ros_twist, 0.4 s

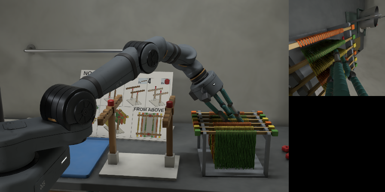R 621 551 146, 62 5 -78, 63 55 54, 25. Base. Camera 504 -713 581, -16 95 -26, 99 16 -2

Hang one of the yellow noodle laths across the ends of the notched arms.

twist: {linear: {x: 0.000, y: 0.000, z: 0.002}, angular: {x: -0.01, y: 0.01, z: 0.00}}
gripper: {position: 0.022}
cmd_vel: {linear: {x: 0.000, y: 0.000}, angular: {z: 0.000}}
